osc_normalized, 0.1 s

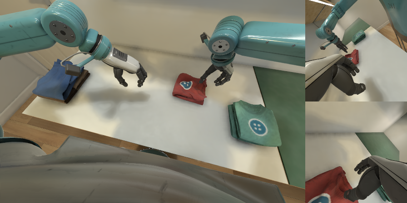R 528 -180 83, -5 17 -98, 27 -95 -17, 64, tips 15 7 125, 21 87 125, 4 86 125. L 400 140 142, 0 0 -100, -28 96 0, 37, tips 15 -21 124, 21 -73 125, 4 -73 125. Base. Head 12 62. Camera 178 13 452, 46 10 -88, 21 -98 0

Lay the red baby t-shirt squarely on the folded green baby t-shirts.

[-0.008, 0.000, -0.023, -0.001, 0.002, -0.057, -0.35, 0.000, 0.000, 0.000, 0.000, 0.000, 0.000, 0.000, 0.000, 0.000, 0.000, 0.000, 0.000, 0.000, 0.000, 0.000, 0.24, 0.000, 0.000, 0.000, 0.000, 0.000, 0.000, 0.000, 0.000, 0.000, 0.000, 0.000, 0.000, 0.000, 0.000]
